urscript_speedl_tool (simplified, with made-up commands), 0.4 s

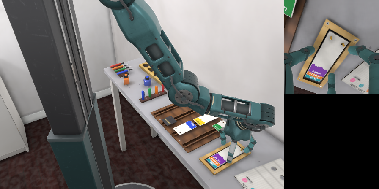R 318 726 609, 1 100 0, 48 0 -88, 83, tips 0 -50 152, 43 25 153, -43 25 153. Base. Camera 752, -3 58 81, 100 5 0

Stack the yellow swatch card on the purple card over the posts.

speedl(in_tool([0.026, -0.119, -0.047, -0.10, 0.41, -0.02]), a=5)
rq_move(110)
set_thumb([0.000, 0.000, 0.000])
set_index([0.000, 0.000, 0.000])
set_middle([0.000, 0.000, 0.000])
set_base([0.000, 0.000, 0.000])
